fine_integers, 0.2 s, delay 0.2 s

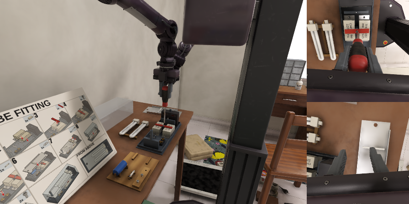R 335 -285 154, 41 11 -91, 26 -97 0, 46. L 240 -98 202, -1 -1 -100, -99 11 1, 29. Base. Camera -16 635 454, 37 -86 -35, -91 -40 2
33510,-28451,15357,-29888,-3949,-6597,4583,24004,-9820,20233,20912,-23304,6,2919,0,0,0

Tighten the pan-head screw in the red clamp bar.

33519,-28474,15291,-29897,-3947,-6577,4583,24274,-9684,19981,18057,-25785,-10,1986,-3,1,-2
